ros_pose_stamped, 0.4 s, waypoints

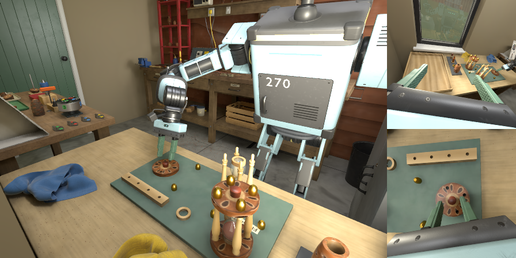R 524 -281 848, 34 5 -94, 15 -99 0, 40. L 297 481 1145, 87 -37 -32, -38 -92 3, 110. Base. Camera 962 191 1230, -72 -57 -40, -62 79 -1
right_pose: {position: {x: 0.5243, y: -0.2806, z: 0.8484}, orientation: {x: -0.982, y: -0.074, z: -0.172, w: 0.013}}
right_gripper: {position: 0.0402}
left_pose: {position: {x: 0.2968, y: 0.4813, z: 1.1452}, orientation: {x: 0.800, y: -0.148, z: 0.568, w: 0.125}}
left_gripper: {position: 0.1100}
base: {forward: 0.0000, left: 0.0000, turn_left: 0.000}

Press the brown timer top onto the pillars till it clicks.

right_pose: {position: {x: 0.5267, y: -0.2799, z: 0.8369}, orientation: {x: -0.982, y: -0.074, z: -0.172, w: 0.012}}
left_pose: {position: {x: 0.2968, y: 0.4814, z: 1.1450}, orientation: {x: 0.800, y: -0.148, z: 0.568, w: 0.125}}
base: {forward: -0.0001, left: -0.0001, turn_left: 0.000}
